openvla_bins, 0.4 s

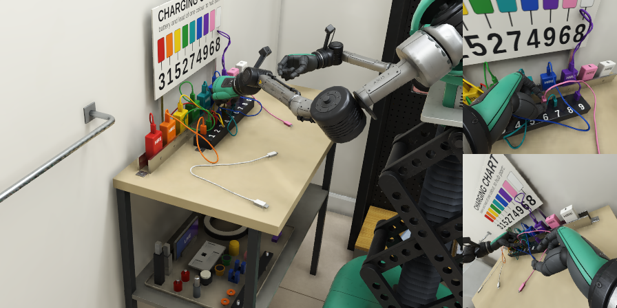R 177 -256 1753, -40 61 -68, -91 -22 34, 14, tips 15 26 124, 16 67 126, 6 44 74, -10 40 66, -21 39 60. L -8 -164 1636, 7 42 91, 92 33 -22, 4, tips 15 -34 124, 16 -60 125, 6 -46 62, -10 -43 56, -22 -42 51. Base. Camera 744, 4 -87 -50

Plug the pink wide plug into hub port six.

128 128 128 128 128 128 36 128 128 128 128 128 128 128 128 128 128 128 128 128 128 128 127 132 130 128 137 120 0 128 127 127 128 130 127 128 128 128 128 128 128 128 128 128 128 128 128
